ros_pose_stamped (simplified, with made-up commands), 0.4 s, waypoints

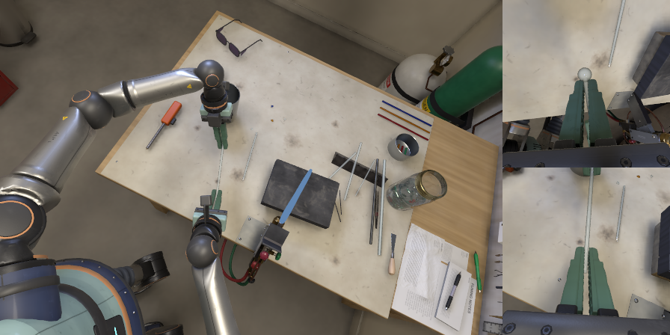R 428 248 850, 37 65 -66, 90 -43 8, 5. L 489 384 871, 5 -43 -90, 87 -43 25, 5. Camera 340 54 1644, 25 28 -93, 93 -34 15
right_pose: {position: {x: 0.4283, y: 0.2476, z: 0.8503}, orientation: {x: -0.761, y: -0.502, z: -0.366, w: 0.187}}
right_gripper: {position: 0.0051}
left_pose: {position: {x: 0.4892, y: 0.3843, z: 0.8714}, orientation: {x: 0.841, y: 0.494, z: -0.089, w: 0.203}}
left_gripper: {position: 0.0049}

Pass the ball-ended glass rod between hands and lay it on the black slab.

right_pose: {position: {x: 0.4274, y: 0.2480, z: 0.8504}, orientation: {x: -0.760, y: -0.503, z: -0.366, w: 0.187}}
right_gripper: {position: 0.0260}
left_pose: {position: {x: 0.4895, y: 0.3842, z: 0.8719}, orientation: {x: 0.840, y: 0.496, z: -0.088, w: 0.204}}
left_gripper: {position: 0.0002}
